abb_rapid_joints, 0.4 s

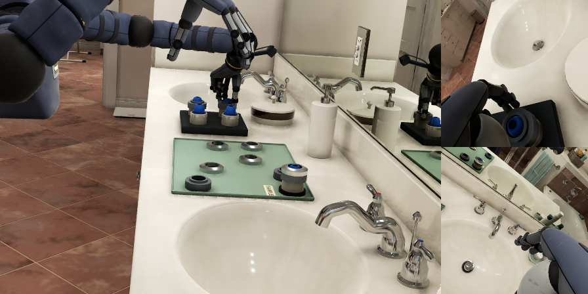R joints 87 88 -41 119 -92 102 -141, 391 -420 335, 0 0 -100, 98 -20 0, 96, tips 15 -12 123, 21 106 124, 4 106 125, -13 107 122, -28 104 102. L joints 78 38 -78 65 50 -113 124, 614 400 68, 1 0 -100, 25 -97 0, 59, tips 15 -10 124, 24 -83 125, 7 -84 126, -10 -40 66, -21 -39 59. Torso joints 710. Base. Camera 202 -1426 497, 20 93 -29, 98 -19 8
T_ROB_R: MoveAbsJ [87.1,88.0,-41.3,119.3,-92.4,102.5,-140.9], vmax, fine, tool0;
T_ROB_R: g_MoveTo 96.0;
T_ROB_R: Set_thumb [15.0,-12.0,123.1];
T_ROB_R: Set_index [21.1,105.6,124.2];
T_ROB_R: Set_middle [4.0,106.3,125.3];
T_ROB_R: Set_ring [-12.5,106.7,121.6];
T_ROB_R: Set_little [-28.1,104.4,102.2];
T_ROB_L: MoveAbsJ [78.1,38.3,-77.7,65.3,49.6,-113.1,124.5], vmax, fine, tool0;
T_ROB_L: g_MoveTo 58.6;
T_ROB_L: Set_thumb [15.2,-9.7,124.3];
T_ROB_L: Set_index [23.7,-83.0,125.4];
T_ROB_L: Set_middle [6.7,-83.5,125.6];
T_ROB_L: Set_ring [-9.9,-40.5,65.7];
T_ROB_L: Set_little [-21.1,-38.6,59.4];
Set_torso [710.3];
Set_base [0.0,0.0,0.0];

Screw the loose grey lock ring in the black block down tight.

T_ROB_R: MoveAbsJ [87.0,87.9,-41.3,119.1,-92.4,102.4,-141.0], vmax, fine, tool0;
T_ROB_L: MoveAbsJ [78.1,36.9,-77.4,62.6,49.9,-114.3,125.8], vmax, fine, tool0;
T_ROB_L: g_MoveTo 58.3;
T_ROB_L: Set_thumb [15.3,-10.1,124.3];
T_ROB_L: Set_index [23.6,-83.1,125.4];
T_ROB_L: Set_middle [6.7,-83.1,125.7];
T_ROB_L: Set_ring [-9.9,-40.5,65.8];
T_ROB_L: Set_little [-20.8,-38.6,59.3];
